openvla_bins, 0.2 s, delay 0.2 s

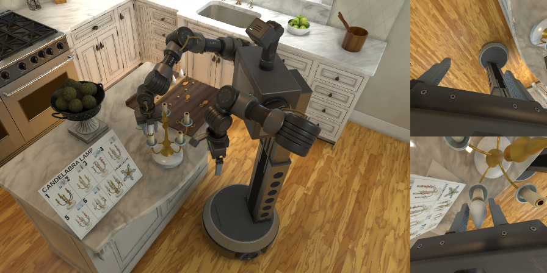R -251 -27 1443, -3 69 73, 94 -22 25, 41. L 33 86 1161, -4 69 73, -21 -71 67, 110. Base. Camera 1341, 4 -69 -73

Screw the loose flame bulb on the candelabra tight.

128 128 128 131 72 69 94 128 128 128 128 128 128 255 128 128 128
